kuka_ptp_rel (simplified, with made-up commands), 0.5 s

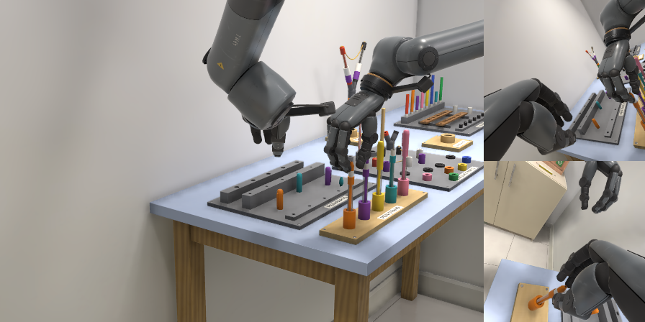R joints 4 43 -50 111 34 -42 -6, 416 -88 134, 1 0 -100, 54 84 1, 19, tips 17 29 123, 25 64 124, 6 64 125, -13 40 67. L joints 49 63 -85 93 -160 -19 -129, 487 87 207, 17 -48 -86, -50 71 -50, 14, tips 17 -32 124, 25 -62 124, 6 -62 125, -14 -63 121. Torso joints 889. Camera -12 1062 491, 48 -83 -28, -87 -50 -1

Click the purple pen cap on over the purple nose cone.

R: PTP_REL {A1 0.85, A2 3.59, A3 2.10, A4 4.52, A5 3.27, A6 -2.52, A7 0.58}
R: GRIP(19.5)
R: SET_index({index_x 0.2, index_y 1.6, index_z 0.0})
R: SET_middle({middle_x 0.0, middle_y 1.4, middle_z 0.0})
L: PTP_REL {A1 0.06, A2 -0.07, A3 -0.04, A4 -0.07, A5 -0.01, A6 0.03, A7 0.06}
L: GRIP(13.8)
